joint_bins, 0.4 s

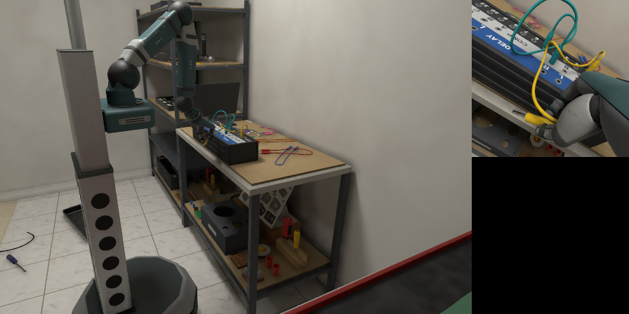R joints -10 43 144 -45 20, 428 91 883, 1 22 -98, 99 -11 -1, 2, tips 15 35 124, 16 59 125, 6 45 64. Torso joints 735. Base. Camera -190 -1230 1339, 48 80 -35, 86 -51 0

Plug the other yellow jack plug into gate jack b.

123 91 130 160 73 0 128 128 128 128 128 128 128 128 128 128 128 128 128
